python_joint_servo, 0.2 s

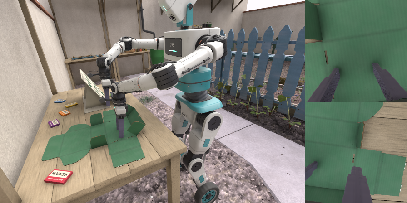R joints 97 19 -111 76 -83 71 -126, 554 -104 123, 9 0 -100, 1 -100 0, 0. L joints 77 18 -100 78 -107 70 -115, 526 72 16, 14 0 -99, 0 -100 0, 74. Torso joints 383. Base. Camera 572 837 510, -29 -87 -40, -93 35 -8
right.servo_j([1.694, 0.340, -1.930, 1.325, -1.441, 1.242, -2.193])
right.gripper.move(0.000)
left.servo_j([1.348, 0.313, -1.749, 1.363, -1.863, 1.229, -2.015])
left.gripper.move(0.074)
torso.move(0.383)
base.move(0.000, 0.000, 0.000)

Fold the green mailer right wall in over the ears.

right.servo_j([1.641, 0.251, -1.911, 1.082, -1.458, 1.214, -2.325])
left.servo_j([1.319, 0.296, -1.771, 1.329, -1.880, 1.207, -2.023])
left.gripper.move(0.076)
torso.move(0.382)
